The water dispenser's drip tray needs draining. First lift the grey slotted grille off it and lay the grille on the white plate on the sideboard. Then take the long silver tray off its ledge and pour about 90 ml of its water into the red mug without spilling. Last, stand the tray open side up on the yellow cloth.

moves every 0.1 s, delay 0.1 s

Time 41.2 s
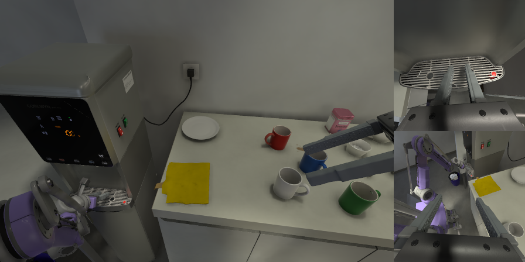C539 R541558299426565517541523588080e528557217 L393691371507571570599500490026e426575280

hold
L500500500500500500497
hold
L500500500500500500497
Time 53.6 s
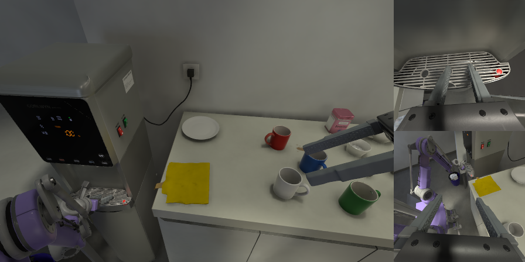C539 R541558299426565517541523588080e528557217 L393697371509571570599497490040e423578283

L500496500
hold
hold
L500500500500500500505
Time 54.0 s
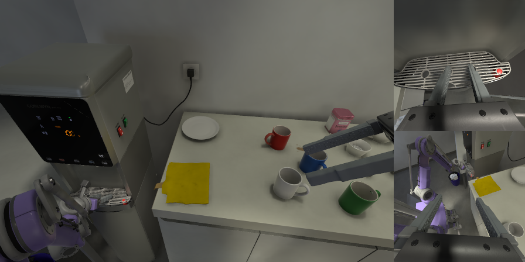C539 R541558299426565517541523588080e528557217 L393696371509571570599498490040e423578283

hold
hold
hold
hold
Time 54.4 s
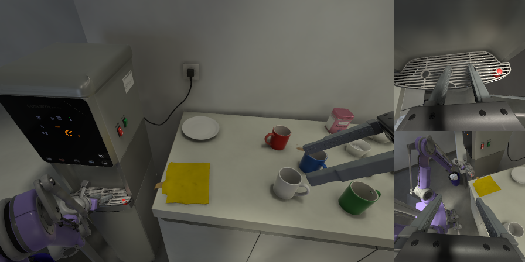C539 R541558299426565517541523588080e528557217 L393696371508571570599498490039e423578283

hold
hold
hold
hold
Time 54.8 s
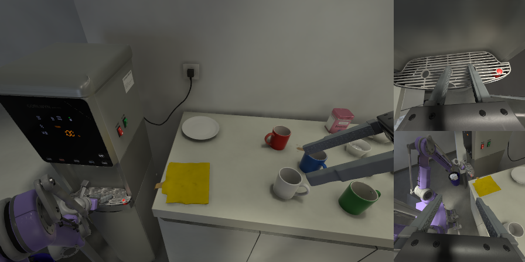C539 R541558299426565517541523588080e528557217 L393696371508571570599498490039e423578283

hold
hold
hold
hold
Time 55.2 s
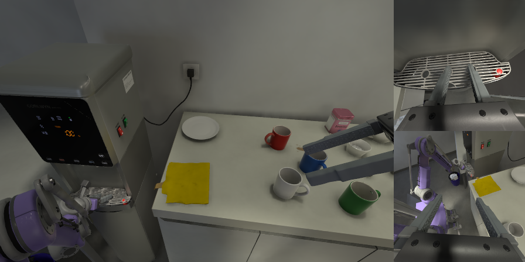C539 R541558299426565517541523588080e528557217 L393696371508571570599498490039e423578283

hold
hold
hold
hold
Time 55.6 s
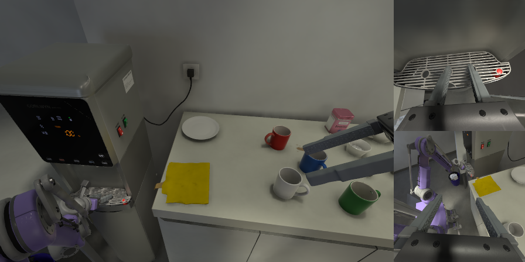C539 R541558299426565517541523588080e528557217 L393696371508571570599498490039e423578283

hold
hold
hold
hold
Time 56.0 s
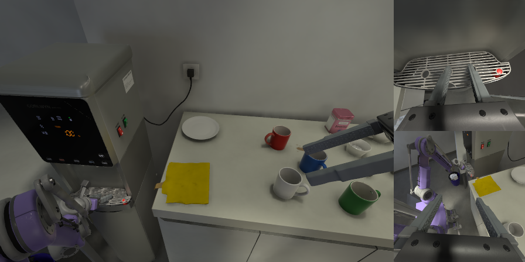C539 R541558299426565517541523588080e528557217 L393696371508571570599498490039e423578283

hold
hold
hold
hold
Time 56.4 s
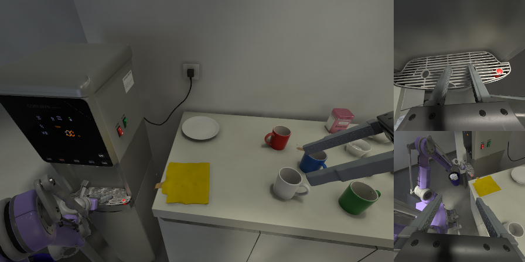C539 R541558299426565517541523588080e528557217 L393696371508571570599498490039e423578283

hold
hold
hold
hold
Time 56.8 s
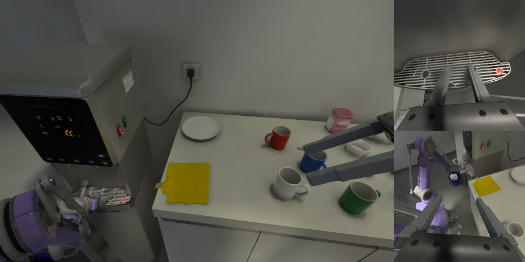C539 R541558299426565517541523588080e528557217 L393696371508571570599498490039e423578283

hold
hold
hold
hold
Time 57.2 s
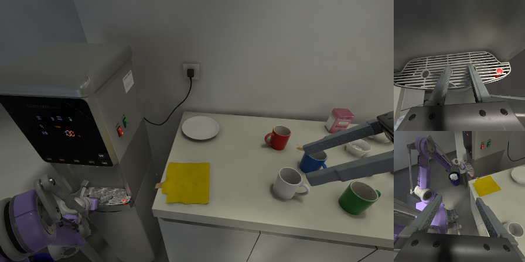C539 R541558299426565517541523588080e528557217 L393696371508571570599498490039e423578283

hold
hold
hold
hold
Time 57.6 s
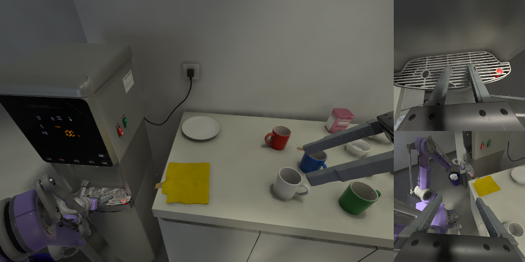C539 R541558299426565517541523588080e528557217 L393696371508571570599498490039e423578283

hold
hold
hold
hold
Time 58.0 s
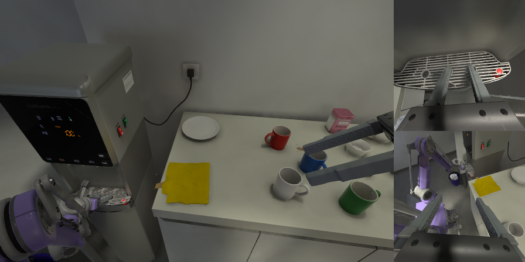C539 R541558299426565517541523588080e528557217 L393696371508571570599498490039e423578283

hold
hold
hold
hold
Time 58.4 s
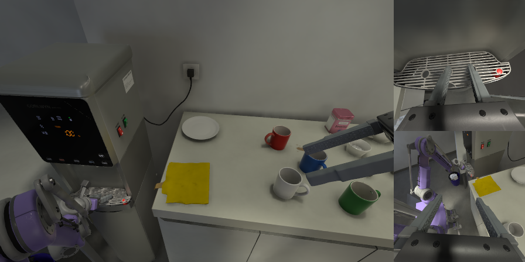C539 R541558299426565517541523588080e528557217 L393696371508571570599498490039e423578283

hold
hold
L500502500500500499507
L500504500
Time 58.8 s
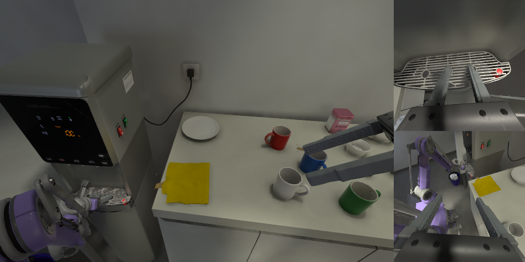C539 R541558299426565517541523588080e528557217 L393696371509571570599498490039e423578283

L500505500
L500505500
L500505500
L500504500500500500510
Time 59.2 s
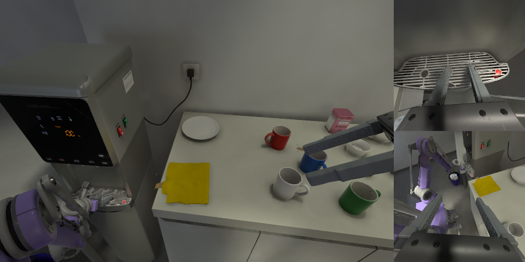C539 R541558299426565517541523588080e528557217 L393698371509571570599498490047e422579284

L500502500500500500507
L500500501
L500495500
L499491500
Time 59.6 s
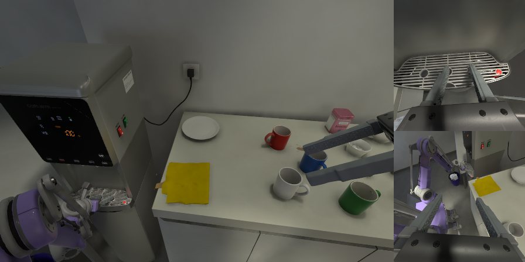C539 R541558299426565517541523588080e528557217 L393697371509571570599497490047e422579284

L491491501
L482492502
L475495502500500501500
L472499502
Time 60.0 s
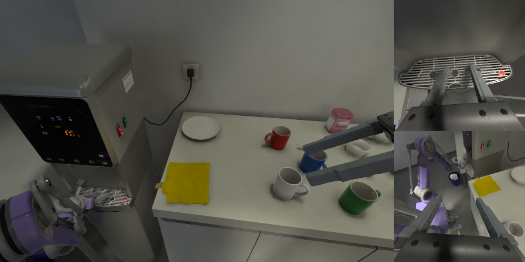C539 R541558299426565517541523588080e528557217 L384695372508571570599498490047e421578282

L478502502
L486504501
L493506501
L497507500
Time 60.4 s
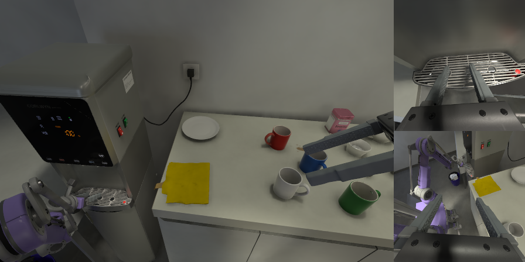C539 R541558299426565517541523588080e528557217 L379696373508571570599498490047e417581283

L499507500
L500507500
L500504500
hold
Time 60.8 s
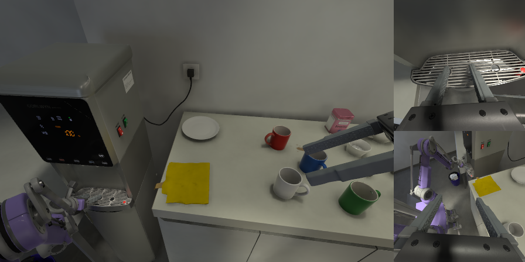C539 R541558299426565517541523588080e528557217 L379699373508571570600498490047e416583284

L500500500500500500497
hold
hold
L500500500500500500497
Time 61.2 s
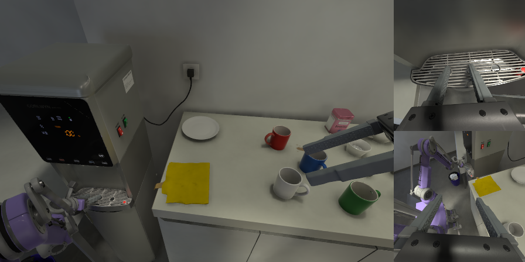C539 R541558299426565517541523588080e528557217 L379699373508571570600498490044e416583284

hold
L500500500500500500497
hold
hold
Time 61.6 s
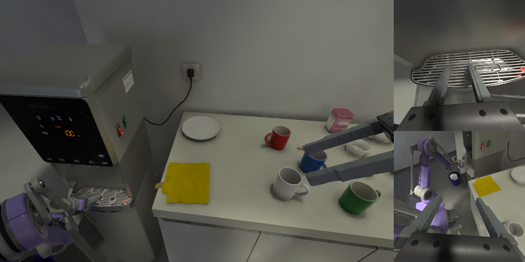C539 R541558299426565517541523588080e528557217 L379699373508571570600498490041e416583284

hold
hold
hold
hold
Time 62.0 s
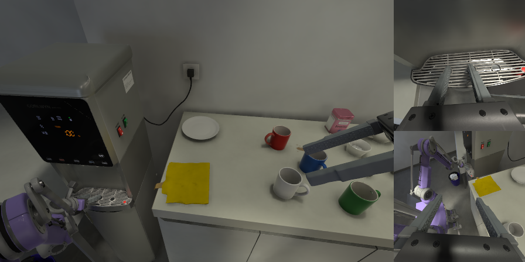C539 R541558299426565517541523588080e528557217 L379699373508571570600498490041e416583284

hold
hold
hold
hold
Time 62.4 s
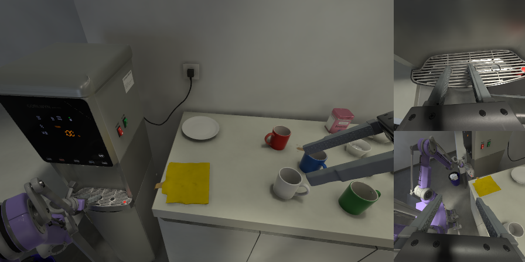C539 R541558299426565517541523588080e528557217 L379699373508571570600498490041e416583284

hold
hold
hold
L500499500
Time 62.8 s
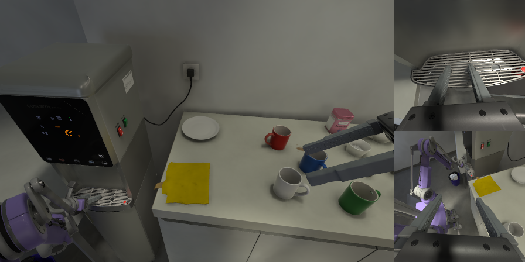C539 R541558299426565517541523588080e528557217 L379699373508571570600498490041e416583284

hold
L500498500
L500498500
L500497500
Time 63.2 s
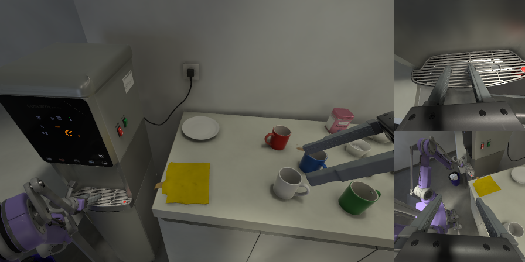C539 R541558299426565517541523588080e528557217 L379698373508571570600498490041e416582284

L500497500
L500497500
L500497500
hold
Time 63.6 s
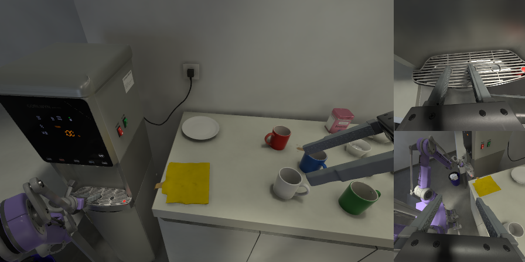C539 R541558299426565517541523588080e528557217 L379697373508571570600498490041e417581283

hold
hold
hold
hold
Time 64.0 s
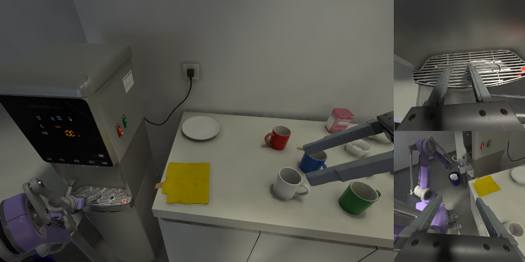C539 R541558299426565517541523588080e528557217 L379697373508571570600498490041e417581283

hold
hold
hold
hold
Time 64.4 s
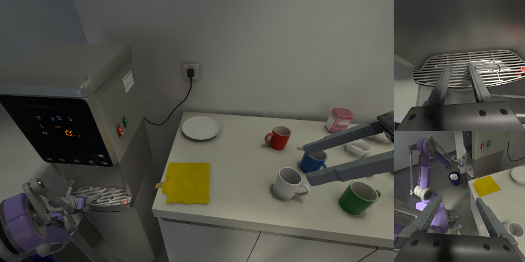C539 R541558299426565517541523588080e528557217 L379697373508571570600498490041e417581283

hold
hold
hold
hold
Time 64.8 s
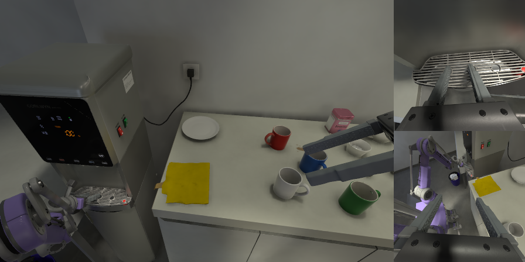C539 R541558299426565517541523588080e528557217 L379697373508571570600498490041e417581283

hold
hold
hold
hold
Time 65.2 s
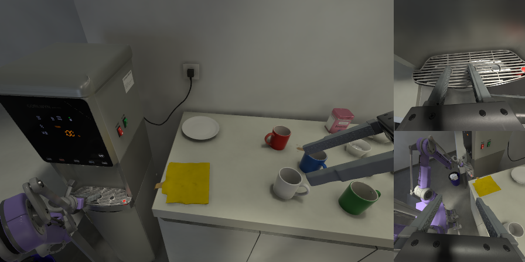C539 R541558299426565517541523588080e528557217 L379697373508571570600498490041e417581283

hold
hold
hold
hold
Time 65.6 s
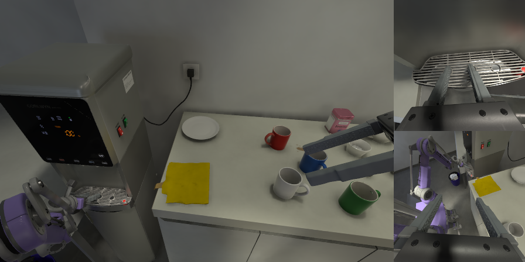C539 R541558299426565517541523588080e528557217 L379697373508571570600498490041e417581283

hold
hold
hold
hold
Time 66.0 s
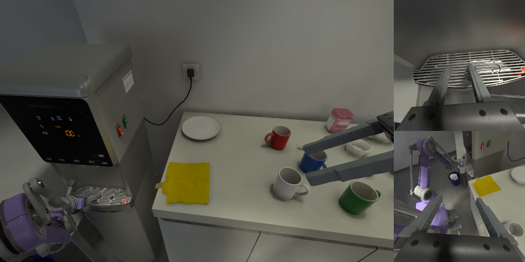C539 R541558299426565517541523588080e528557217 L379697373508571570600498490041e417581283

hold
hold
hold
hold
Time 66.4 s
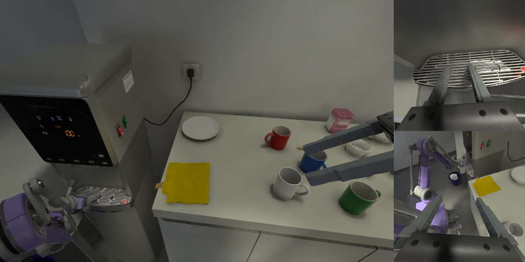C539 R541558299426565517541523588080e528557217 L379697373508571570600498490041e417581283

hold
hold
hold
hold
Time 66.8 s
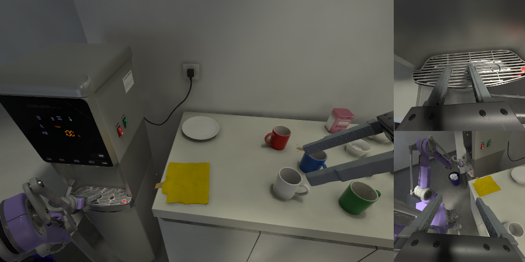C539 R541558299426565517541523588080e528557217 L379697373508571570600498490041e417581283

hold
hold
hold
hold
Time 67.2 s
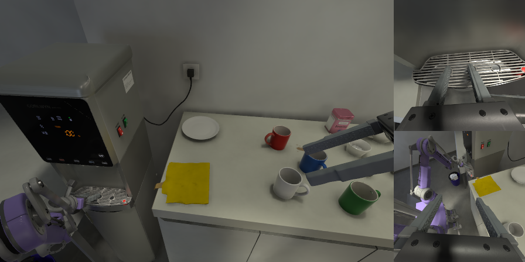C539 R541558299426565517541523588080e528557217 L379697373508571570600498490041e417581283

hold
hold
hold
hold
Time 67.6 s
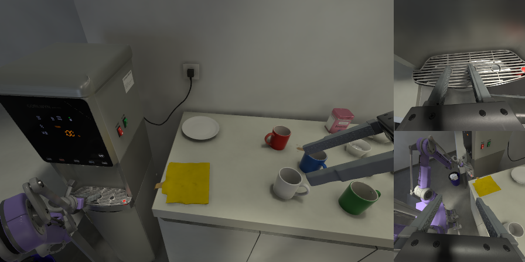C539 R541558299426565517541523588080e528557217 L379697373508571570600498490041e417581283

hold
hold
hold
hold
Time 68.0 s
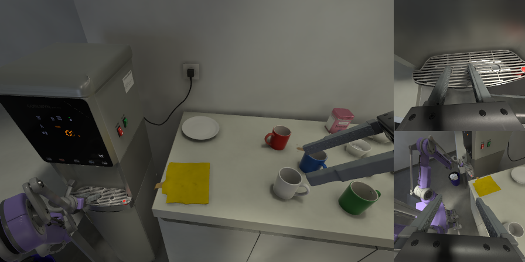C539 R541558299426565517541523588080e528557217 L379697373508571570600498490041e417581283

L500496499
L500492499
L500487499
L500482498
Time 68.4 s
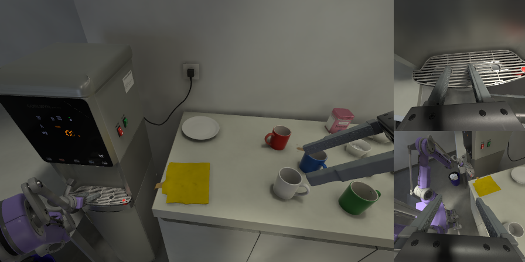C539 R541558299426565517541523588080e528557217 L379692372508571570600498490041e418579281

L500479497
L500479498
L500484499
L500491499
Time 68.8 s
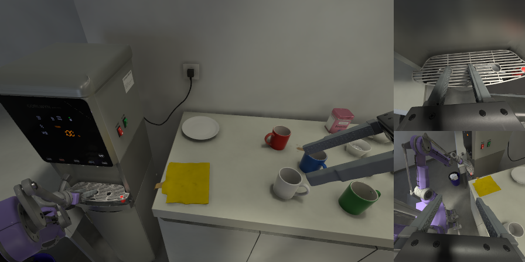C539 R541558299426565517541523588080e528557217 L379685372508571570600498490041e422574277

L499496500
hold
hold
hold
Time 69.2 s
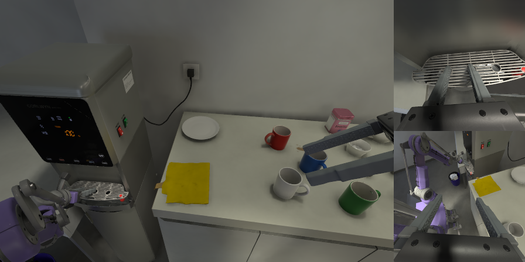C539 R541558299426565517541523588080e528557217 L378684371508571570600498490041e422574276

hold
hold
hold
hold
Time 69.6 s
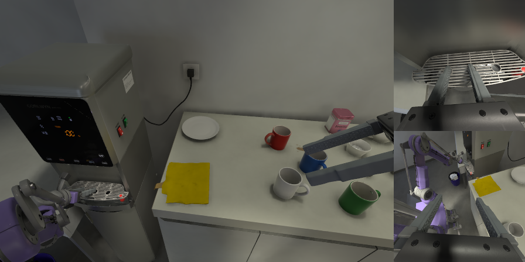C539 R541558299426565517541523588080e528557217 L378684372508571570600498490041e422574276

hold
hold
hold
hold
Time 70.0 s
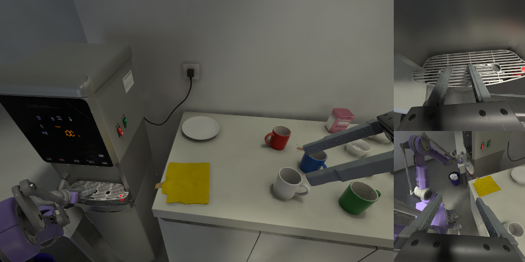C539 R541558299426565517541523588080e528557217 L378684372508571570600498490041e422574276

hold
hold
hold
hold
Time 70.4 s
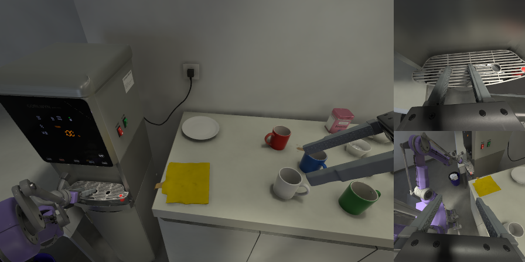C539 R541558299426565517541523588080e528557217 L378684372508571570600498490041e422574276

hold
hold
hold
hold
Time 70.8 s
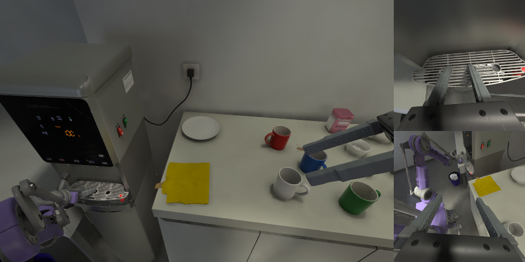C539 R541558299426565517541523588080e528557217 L378684372508571570600498490041e422574276

hold
hold
hold
hold
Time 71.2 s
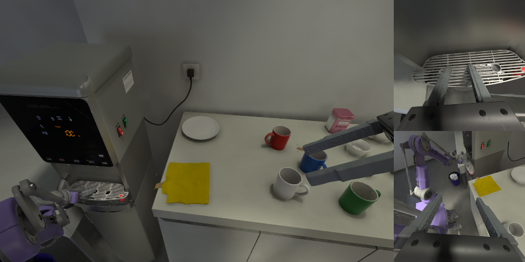C539 R541558299426565517541523588080e528557217 L378684372508571570600498490041e422574276

hold
hold
hold
hold
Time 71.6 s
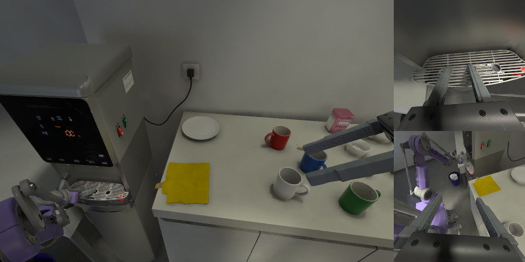C539 R541558299426565517541523588080e528557217 L378684372508571570600498490041e422574276

hold
hold
hold
hold
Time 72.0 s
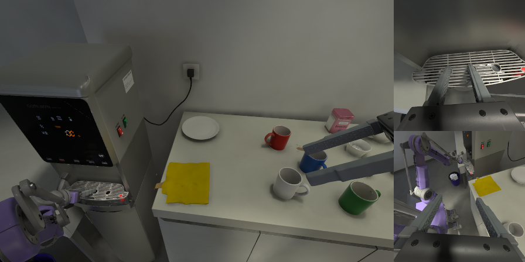C539 R541558299426565517541523588080e528557217 L378684372508571570600498490041e422574276

hold
hold
hold
hold
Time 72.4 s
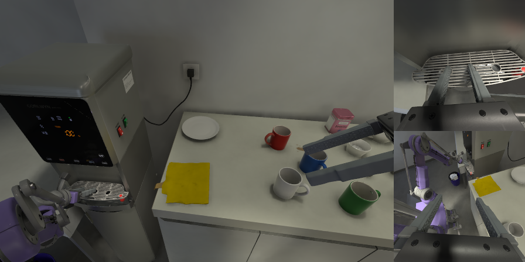C539 R541558299426565517541523588080e528557217 L378684372508571570600498490041e422574276

hold
hold
hold
hold
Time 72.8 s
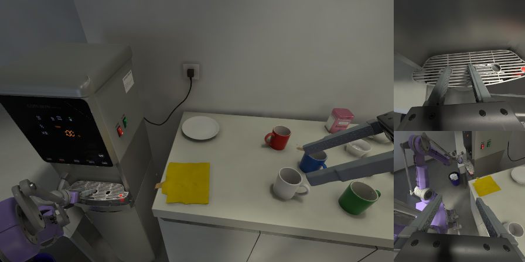C539 R541558299426565517541523588080e528557217 L378684372508571570600498490041e422574276

hold
hold
hold
hold
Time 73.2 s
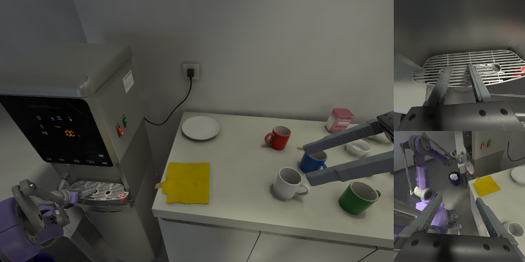C539 R541558299426565517541523588080e528557217 L378684372508571570600498490041e422574276

hold
hold
L501498497
L501496493
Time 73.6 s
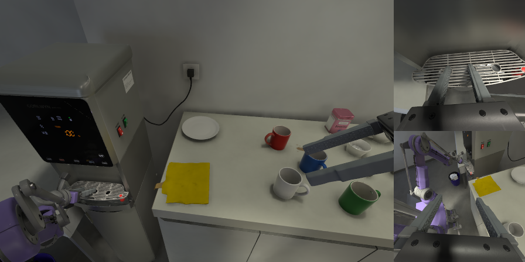C539 R541558299426565517541523588080e528557217 L379684371508571570600498490041e422573276

L501492487
L502487481
L505481475
L510477471
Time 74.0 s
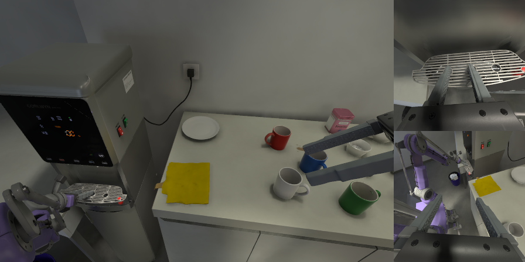C539 R541558299426565517541523588080e528557217 L380678363508571570600499490041e426568269

L518473473500501500500
L526470479500502500500
L531469483
L534470485500502500500
